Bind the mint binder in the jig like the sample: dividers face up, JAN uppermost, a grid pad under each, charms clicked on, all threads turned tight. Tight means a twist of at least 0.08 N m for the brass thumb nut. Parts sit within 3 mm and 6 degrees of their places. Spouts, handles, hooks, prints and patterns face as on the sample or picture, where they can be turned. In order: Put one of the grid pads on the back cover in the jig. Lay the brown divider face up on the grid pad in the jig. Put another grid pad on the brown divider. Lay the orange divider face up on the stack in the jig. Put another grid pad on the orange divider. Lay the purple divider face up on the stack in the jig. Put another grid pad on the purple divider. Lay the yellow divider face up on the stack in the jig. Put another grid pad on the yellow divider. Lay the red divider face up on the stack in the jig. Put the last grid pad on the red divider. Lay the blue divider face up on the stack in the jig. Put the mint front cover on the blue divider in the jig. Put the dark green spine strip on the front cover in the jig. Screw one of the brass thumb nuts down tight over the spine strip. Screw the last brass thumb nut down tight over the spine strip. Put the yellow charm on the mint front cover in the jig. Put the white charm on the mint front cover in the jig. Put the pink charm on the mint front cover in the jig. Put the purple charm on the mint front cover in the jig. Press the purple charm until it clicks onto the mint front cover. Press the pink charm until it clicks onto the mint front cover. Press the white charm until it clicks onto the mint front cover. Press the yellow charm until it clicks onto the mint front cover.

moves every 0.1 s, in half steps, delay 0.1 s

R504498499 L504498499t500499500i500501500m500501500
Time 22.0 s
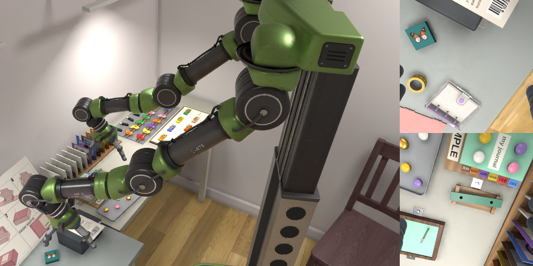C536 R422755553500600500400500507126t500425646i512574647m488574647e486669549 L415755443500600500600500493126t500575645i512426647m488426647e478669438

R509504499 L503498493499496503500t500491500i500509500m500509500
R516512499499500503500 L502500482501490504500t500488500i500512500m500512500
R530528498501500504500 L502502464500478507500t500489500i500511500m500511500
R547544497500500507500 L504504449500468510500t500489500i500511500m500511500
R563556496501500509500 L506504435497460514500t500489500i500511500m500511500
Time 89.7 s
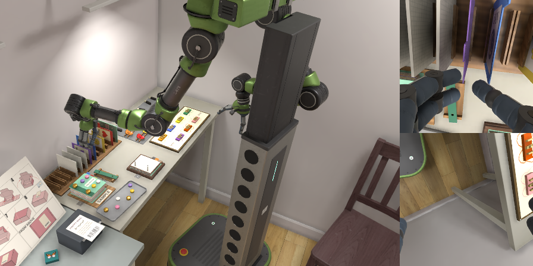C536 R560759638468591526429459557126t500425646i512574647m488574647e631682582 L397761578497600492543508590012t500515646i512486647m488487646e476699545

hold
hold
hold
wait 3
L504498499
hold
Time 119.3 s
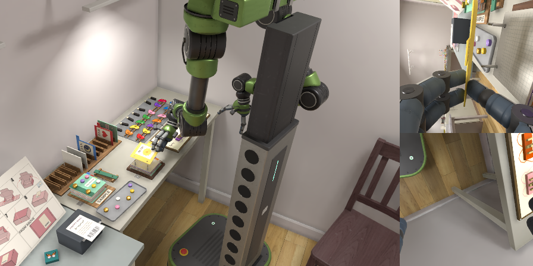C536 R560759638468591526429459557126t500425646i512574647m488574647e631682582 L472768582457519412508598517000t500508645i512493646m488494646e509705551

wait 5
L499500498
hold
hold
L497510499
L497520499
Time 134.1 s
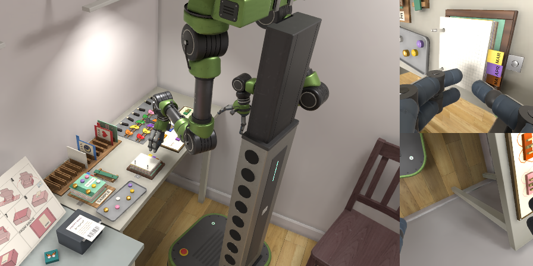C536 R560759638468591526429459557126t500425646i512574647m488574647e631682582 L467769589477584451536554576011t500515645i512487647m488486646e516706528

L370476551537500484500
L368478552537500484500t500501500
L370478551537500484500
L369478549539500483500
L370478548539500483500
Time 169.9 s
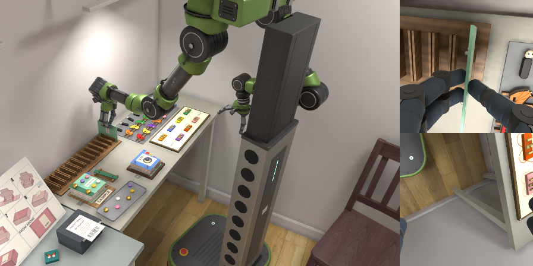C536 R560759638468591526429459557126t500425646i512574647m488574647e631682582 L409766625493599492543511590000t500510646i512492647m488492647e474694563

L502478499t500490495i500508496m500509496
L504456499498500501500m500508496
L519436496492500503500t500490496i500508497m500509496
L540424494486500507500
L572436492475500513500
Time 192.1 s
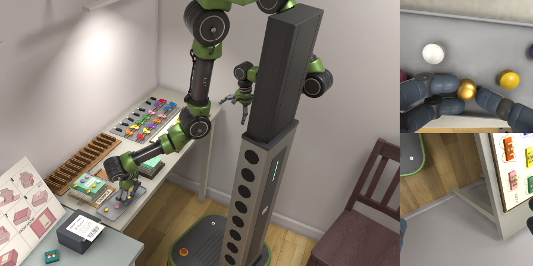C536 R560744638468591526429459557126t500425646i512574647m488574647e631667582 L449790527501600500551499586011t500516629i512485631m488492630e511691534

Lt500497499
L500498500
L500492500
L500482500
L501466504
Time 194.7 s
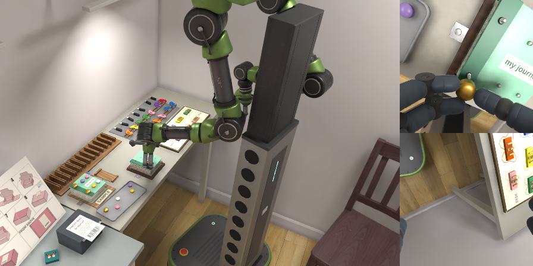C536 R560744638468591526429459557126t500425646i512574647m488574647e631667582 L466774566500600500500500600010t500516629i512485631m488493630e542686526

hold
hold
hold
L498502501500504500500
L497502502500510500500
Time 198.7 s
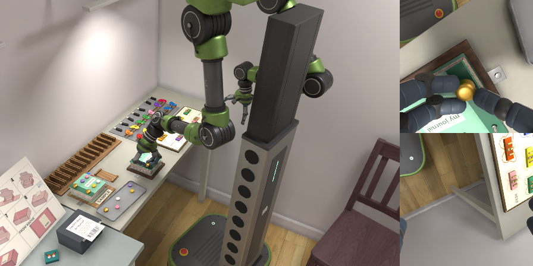C536 R560744638468591526429459557126t500425646i512574647m488574647e631667582 L463778567501600500404501471009t500515629i512485630m488493630e532687513

L500500500501614502500
L500500500501594502500
L497500499502562503500
hold
hold
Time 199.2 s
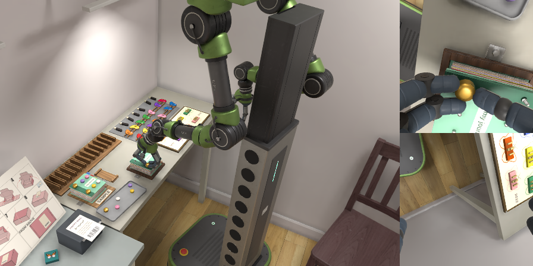C536 R560744638468591526429459557126t500425646i512574647m488574647e631667582 L463777567500600500405500531009t500515629i512485630m488493630e540685512

hold
hold
L498502501
Lt500498499i500504498m500501499
Lt500499500i500501500m500501500
Lt500502500i500499500m500499500
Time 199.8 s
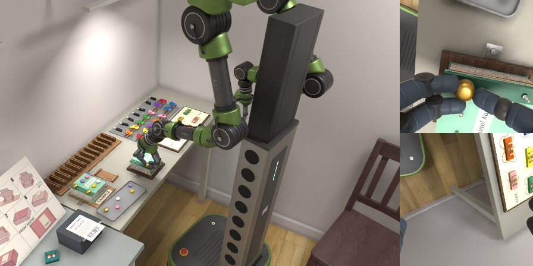C536 R560744638468591526429459557126t500425646i512574647m488574647e631667582 L463777567499600500406499533009t500515629i512484631m488492630e540684512

Lt500503500i500497500m500497500
Lt500504500i500496500m500496500
Lt500504500i500496500m500496500
Lt500502500m500496500
Li500500499
Li500502500m500498500
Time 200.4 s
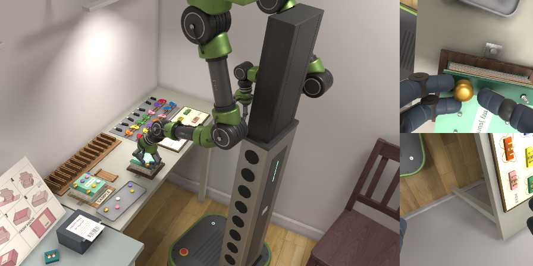C536 R560744638468591526429459557126t500425646i512574647m488574647e631667582 L463778567500600500405500532019t500519629i512480631m488488631e540685512

L499498498500500500500
L498498497
Lm500501500
hold
hold
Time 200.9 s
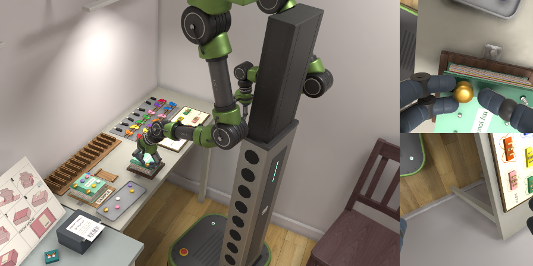C536 R560744638468591526429459557126t500425646i512574647m488574647e631667582 L463777567500600500405500532018t500519629i512482631m488486631e540684513

Lt500501500i500498500m500497500
Lm500493499
Lt500502500m500492499
hold
L500500500500498500500m500498500
L503500501500478500500
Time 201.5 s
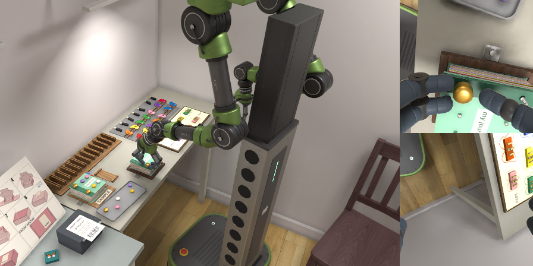C536 R560744638468591526429459557126t500425646i512574647m488574647e631667582 L463777567500600500405500532024t500521629i512480631m488479630e541684513

L503500501500454500500m500501501
L502500499499420498500
L499500498500392500500m500501500
L496498498498374501500
L494498499499364503500
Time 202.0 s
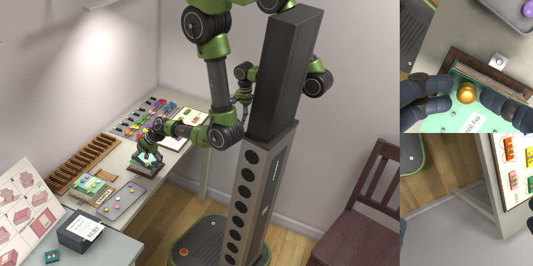C536 R560744638468591526429459557126t500425646i512574647m488574647e631667582 L464778566501600500400501496025t500521629i512480631m488479631e536686512

L497498499499362503500
L500498500498362501500
L503498501497362499500
L503498501499362498500
L503498501499362498500
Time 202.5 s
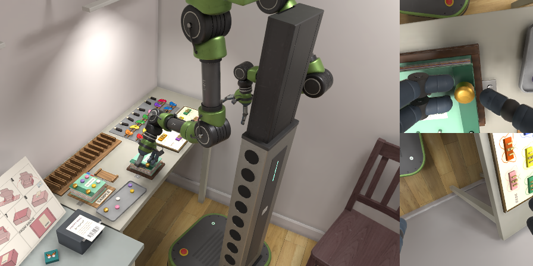C536 R560744638468591526429459557126t500425646i512574647m488574647e631667582 L463778566499600501455500411025t500521629i512480631m488480630e524690523

L502500499499362498500
L500498500499364498500
L500498500499364498500
L502498499502364499500
L502498499504364502500
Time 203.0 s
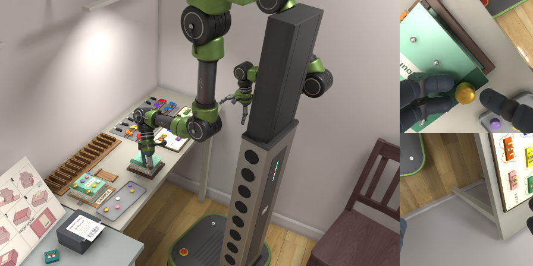C536 R560744638468591526429459557126t500425646i512574647m488574647e631667582 L464777566499600501549501413025t500521629i512480631m488480630e518691531

L503500501503364501500
L501498502501364497500
L501500502498362494500
L501498502499362496500
L501500502501362497500
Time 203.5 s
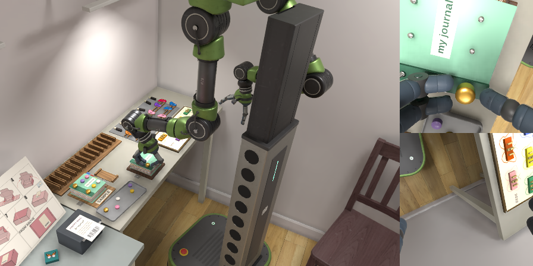C536 R560744638468591526429459557126t500425646i512574647m488574647e631667582 L464777567499600500600501491025t500521629i512480631m488480630e519691532

L501498502502364499500
L500498500502364499500
L500498500502364499500
L500498500502362499500
L501500502502364499500
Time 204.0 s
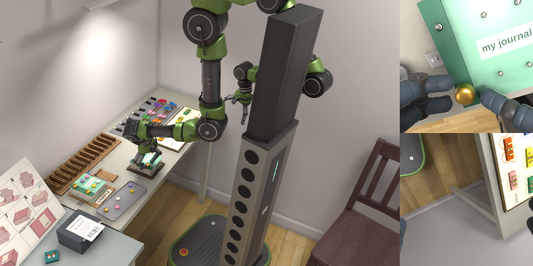C536 R560744638468591526429459557126t500425646i512574647m488574647e631667582 L464777567500600500571501570025t500521629i512480631m488480630e527690530

L500500500500380500500
L500500500501402502500
L500498500501436502500
hold
hold
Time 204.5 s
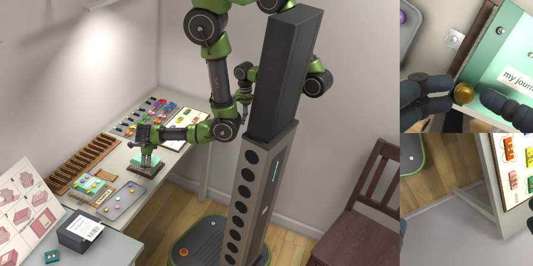C536 R560744638468591526429459557126t500425646i512574647m488574647e631667582 L464777567500600500500500600025t500521629i512480631m488480630e539687527

hold
hold
hold
Lt500495500i500505500m500505500
hold
Li500505500
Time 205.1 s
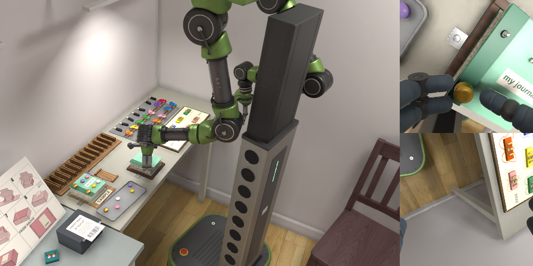C536 R560744638468591526429459557126t500425646i512574647m488574647e631667582 L464777567500600500495500600023t500521629i512480631m488480630e540687527

Lt500495500i500505500m500505500
Lt500499500i500501500m500501500
Lt500497499i500502499m500502499
Lt500496497i500503498m500503498
hold
L500500500500510500500t500496498i500504498m500504499
L500500500500532500500
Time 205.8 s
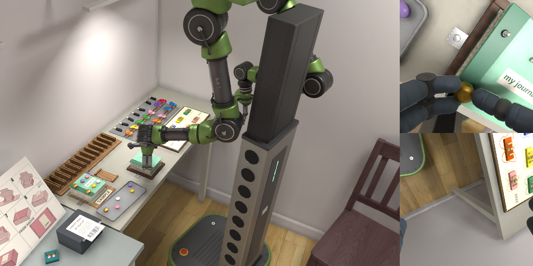C536 R560744638468591526429459557126t500425646i512574647m488574647e631667582 L464777567500600500496500600010t500513628i512486630m488486630e540687527

L500502500500562500500
L500502500500596500500i500504498m500504498
L500502500500618500500t500496498i500505498
L502502499500630500500
L502502499499636498500
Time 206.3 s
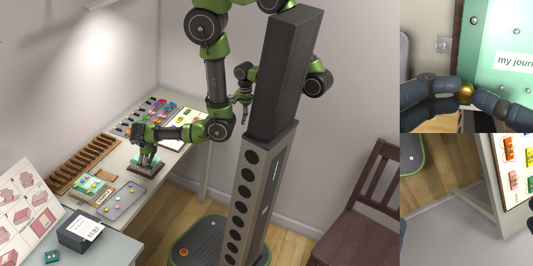C536 R560744638468591526429459557126t500425646i512574647m488574647e631667582 L464777567499600500548501588010t500513628i512487630m488487630e534689529

L502502499499638498500
L500502500499638498500
L500502500499638498500
L499500498499638498500
L499500498498638501500
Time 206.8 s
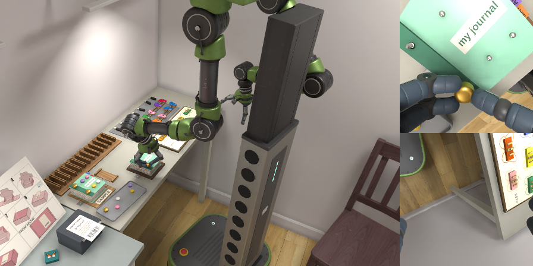C536 R560744638468591526429459557126t500425646i512574647m488574647e631667582 L464777567498600500599502510009t500513628i512487630m488487630e521691531

L499502498499638503500
L499502498497638499500
L499502498496638498500
L497502499495638496500
L497502499496638498500
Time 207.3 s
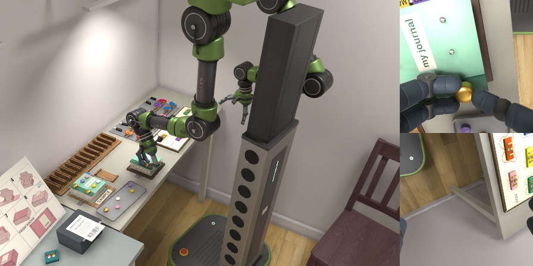C536 R560744638468591526429459557126t500425646i512574647m488574647e631667582 L464777566499600501557501418009t500513628i512487630m488487630e518691531

L497502499497638499500
L497502499498638501500t500497499m500504498
L497502499498640501500
L498502501498640501500
L498502501499640503500
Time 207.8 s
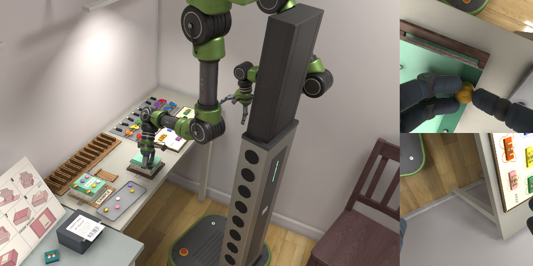C536 R560744638468591526429459557126t500425646i512574647m488574647e631667582 L464777566501600500465500407010t500514628i512487630m488487630e523690523

L498502501501640502500
L498502501501640502500
L498502501501638502500
L499502503499634503500
L499502503499624503500
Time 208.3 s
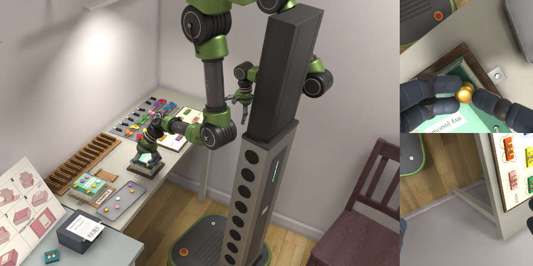C536 R560744638468591526429459557126t500425646i512574647m488574647e631667582 L463778566501600500405501467010t500514628i512487630m488487630e531687514

L499502503502608503500
L498502501502586503500
L498500501502554503500
hold
hold
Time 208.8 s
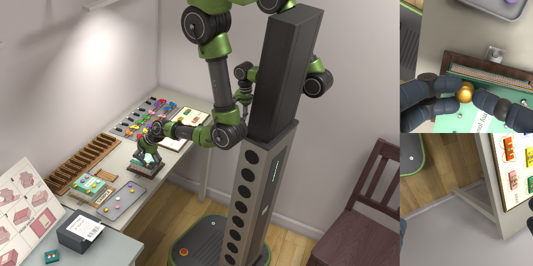C536 R560744638468591526429459557126t500425646i512574647m488574647e631667582 L463778567500600499405500531010t500514628i512487630m488487630e540685512

hold
L498502501
Lt500497499i500503498
L498502501t500499500i500502499m500502499
Lt500501500i500499500m500499500
Lt500502500i500498500m500498500
Lt500503500i500497500m500497500
Lt500503500i500497500m500497500
hold
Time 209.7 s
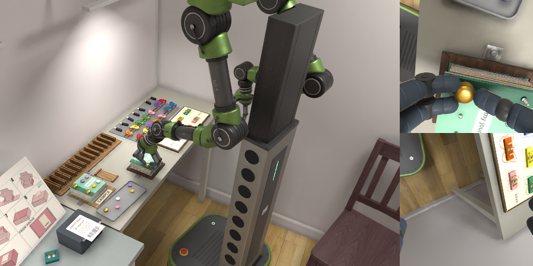C536 R560744638468591526429459557126t500425646i512574647m488574647e631667582 L463778567500600500405500532013t500516628i512485630m488485630e540684513

Li500498500m500498500
Lt500501501i500498500
L500500500500484500500t500501501
L500498500500460500500
L499500498500426500500t500501501m500499501
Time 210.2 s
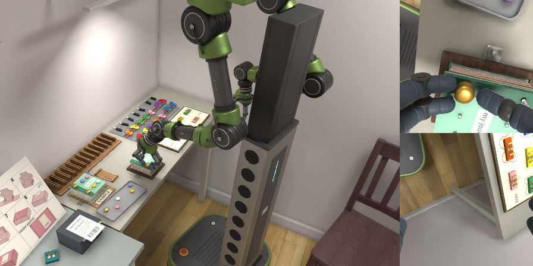C536 R560744638468591526429459557126t500425646i512574647m488574647e631667582 L463778567500600500404500528019t500518629i512482630m488482630e540685512

L499498498500396500500
L497498499501376502500
L497498499499366503500
L497498499498364501500
L497498499498362501500
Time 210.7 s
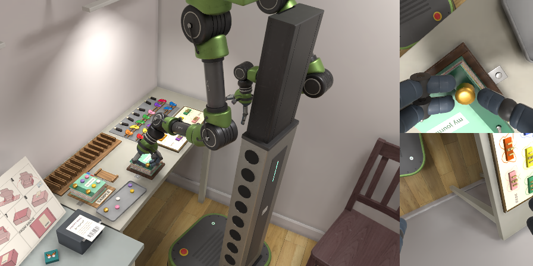C536 R560744638468591526429459557126t500425646i512574647m488574647e631667582 L463778566500600501411501454020t500519630i512482630m488482631e532687513

L500498500497362499500
L502498499499362498500
L503500501499364498500
L503500501499364498500
L503498501499364498500
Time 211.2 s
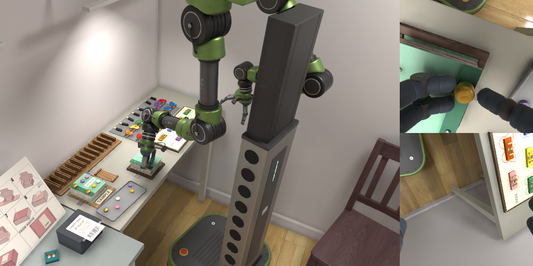C536 R560744638468591526429459557126t500425646i512574647m488574647e631667582 L464778566499600501498501400020t500519630i512482630m488482631e521691526

L502498499499362498500
L502498499502362499500
L500498500503364501500
L503500501502364499500
L501500502501364497500
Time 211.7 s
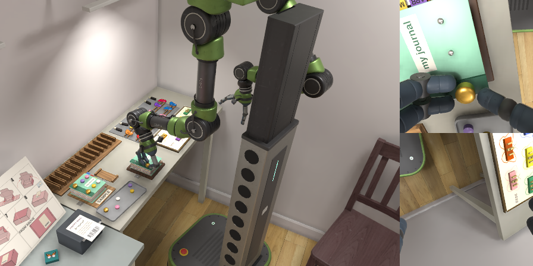C536 R560744638468591526429459557126t500425646i512574647m488574647e631667582 L464778566498600501581502442020t500519630i512482630m488482631e518691531

L501500502499364496500
L500498500499364496500
L500498500501362497500
L501498502501362497500
L501500502502362499500
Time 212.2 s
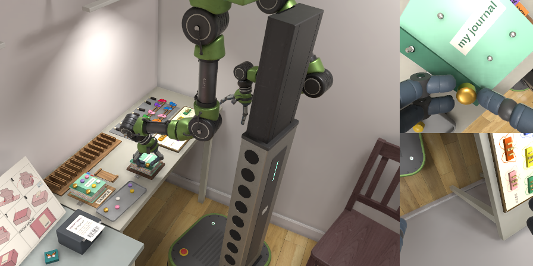C536 R560744638468591526429459557126t500425646i512574647m488574647e631667582 L464778567499600500597501525020t500519630i512482630m488482631e520691531

L501498502502364499500
L500498500500364500500
L500498500500364500500
L500498500503376501500
L500500500503396501500
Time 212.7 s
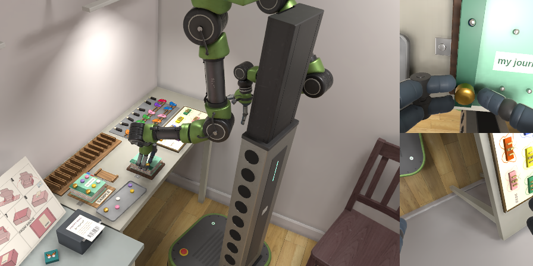C536 R560744638468591526429459557126t500425646i512574647m488574647e631667582 L463778567500600499526500597020t500519630i512482630m488482631e535689528

L502500499501428502500
hold
hold
hold
hold
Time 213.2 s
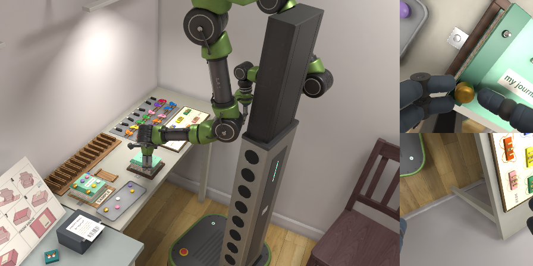C536 R560744638468591526429459557126t500425646i512574647m488574647e631667582 L464778567500600500495500600020t500519630i512482630m488482631e540687527

L500500500500500500500
Lt500495500i500505500m500505500
hold
Lt500495500i500505500m500505500
Lt500499499i500500499m500501499
Lt500497498i500501499m500502498
Lt500495496i500502498m500503497
L500500500500508500500i500503499m500504498
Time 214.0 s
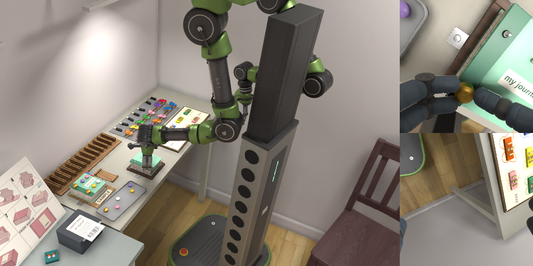C536 R560744638468591526429459557126t500425646i512574647m488574647e631667582 L464778567500600500494500600012t500515629i512486630m488486630e540687527

L500500500500528500500i500504499
L500500500500556500500t500496499i500503499
L500500500500590500500
L500500500500614500500
L502500499500628500500t500495498i500504499
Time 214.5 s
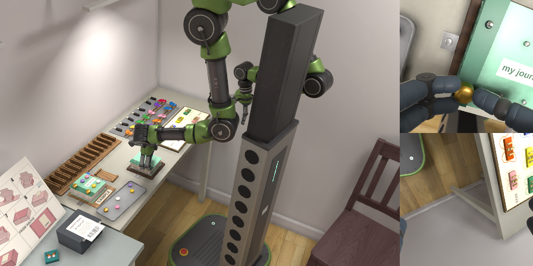C536 R560744638468591526429459557126t500425646i512574647m488574647e631667582 L464778567499600500529501596011t500514629i512486630m488486630e537688528

L502500499499634498500i500504498m500504498
L502500499499638498500m500505498
L502500499501638497500
L501500497499638496500
L499500498499638498500
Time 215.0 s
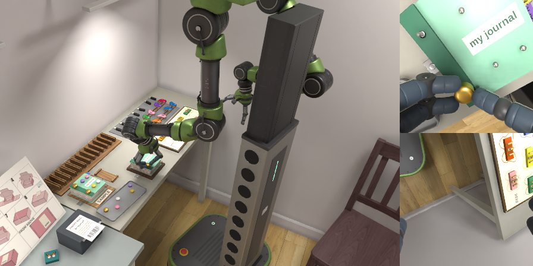C536 R560744638468591526429459557126t500425646i512574647m488574647e631667582 L464778567498600500595501532011t500514629i512486630m488486630e524691531

L499500498498636501500
L499500498499636503500
L499500498498638501500
L499500498496638498500
L497500499496638498500
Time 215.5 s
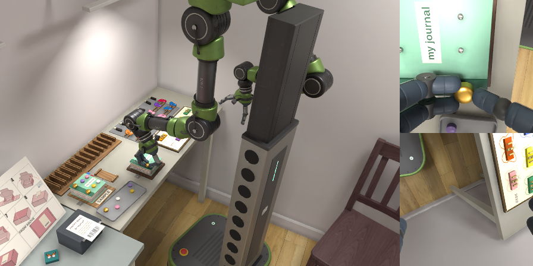C536 R560744638468591526429459557126t500425646i512574647m488574647e631667582 L464778566498600502580502440011t500514629i512486630m488486630e518691531

L497500499496636498500
L497500499497638499500
L497502499497638499500
L497502499498638501500
L498502501500638500500
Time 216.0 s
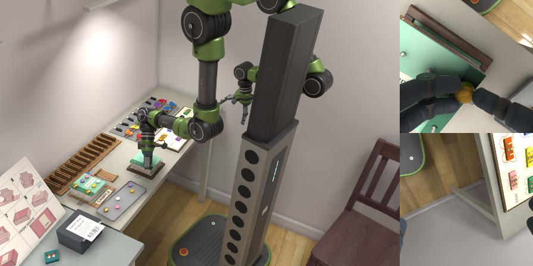C536 R560744638468591526429459557126t500425646i512574647m488574647e631667582 L464778566500600500496500400011t500514629i512486630m488487630e520691527

L498500501500638500500
L498502501500638500500
L498502501498636501500
L498502501499636503500
L499502503501632502500
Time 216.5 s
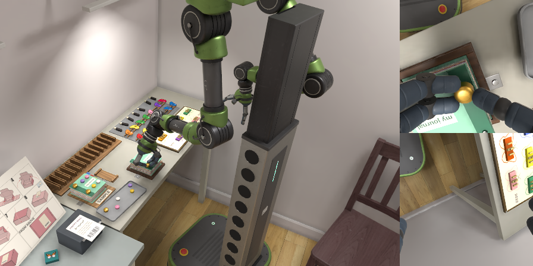C536 R560744638468591526429459557126t500425646i512574647m488574647e631667582 L463778566501600500410501456011t500514629i512486630m488487630e530688515

L499502503501626502500
L499502503501610502500
L500500500501590502500
L498500501502558503500i500505498m500503499
hold
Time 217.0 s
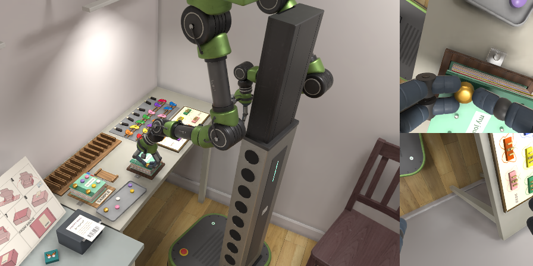C536 R560744638468591526429459557126t500425646i512574647m488574647e631667582 L463778567500600499404501527011t500514629i512486630m488486630e539685512

L498500501501512502500
hold
L500502500
hold
Lt500498499i500503498m500502499
Lt500501500i500501500m500501500
Lt500502500i500498500m500498500
Lt500503500i500497500m500497500
Lt500503500i500495500m500496500
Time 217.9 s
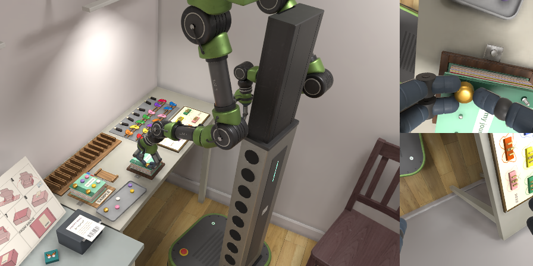C536 R560744638468591526429459557126t500425646i512574647m488574647e631667582 L463778567500600500405500532013t500516629i512486630m488486631e540684513

hold
Lt500502500i500498500
Lm500499500
L500500500500488500500t500501500m500499500
L500498500500464500500
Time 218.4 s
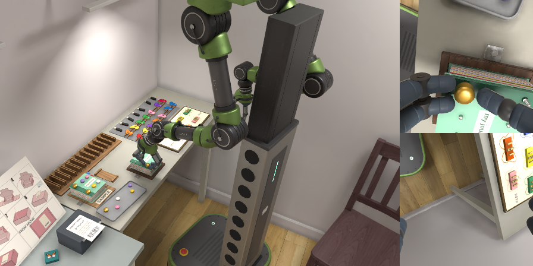C536 R560744638468591526429459557126t500425646i512574647m488574647e631667582 L463778567500600500405500531020t500519629i512482630m488482631e540684512

L499498498500432500500
L497498499500402500500
L497498499500380500500t500501500
L497498499501368502500
L497498499499364503500
